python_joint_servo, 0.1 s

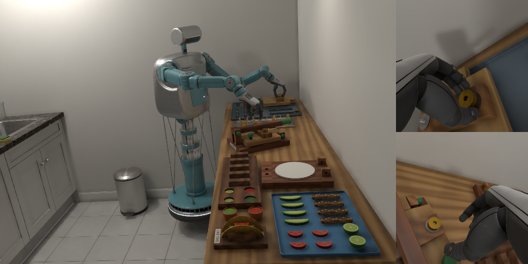R joints 89 35 -82 41 -102 52 -155, 703 -375 186, 4 16 -99, 97 -25 -1, 28, tips 14 17 124, 15 77 125, 6 43 74. L joints 32 31 -1 87 8 -85 36, 546 476 88, 0 0 -100, -76 -65 0, 35, tips 16 -22 124, 24 -71 126, 6 -72 126. Torso joints 368. Base. Camera 1432 -2074 734, -52 80 -31, 85 51 -11
right.servo_j([1.551, 0.616, -1.438, 0.713, -1.782, 0.904, -2.703])
right.gripper.move(0.028)
right.move_thumb(0.014, 0.017, 0.124)
right.move_index(0.015, 0.077, 0.125)
right.move_middle(0.006, 0.043, 0.074)
left.servo_j([0.560, 0.547, -0.010, 1.512, 0.139, -1.476, 0.620])
left.gripper.move(0.035)
left.move_thumb(0.016, -0.022, 0.124)
left.move_index(0.024, -0.071, 0.126)
left.move_middle(0.006, -0.072, 0.126)
torso.move(0.368)
base.move(0.000, 0.000, 0.000)

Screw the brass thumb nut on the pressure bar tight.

right.servo_j([1.551, 0.616, -1.438, 0.712, -1.781, 0.904, -2.704])
right.move_thumb(0.015, 0.017, 0.124)
left.servo_j([0.701, 0.406, -0.048, 1.358, -0.213, -1.689, 1.038])
left.gripper.move(0.034)
left.move_thumb(0.015, -0.022, 0.124)
left.move_index(0.024, -0.072, 0.126)
